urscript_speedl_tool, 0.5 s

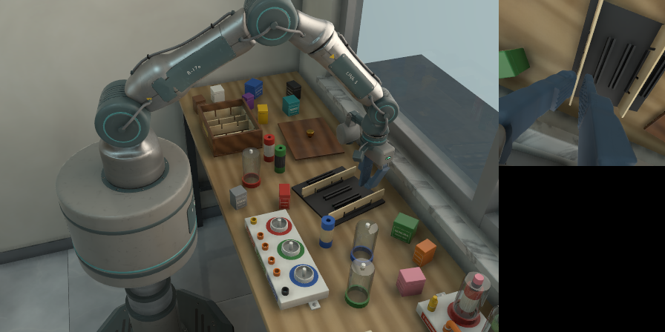R 313 898 1060, -2 100 0, -51 -1 86, 10. Base. Camera 1000, -1 62 79, 100 1 0

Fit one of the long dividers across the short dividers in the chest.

speedl(in_tool([-0.001, 0.002, 0.007, 0.00, -0.01, 0.02]), a=5)
rq_move(227)
set_base([0.000, 0.000, 0.000])
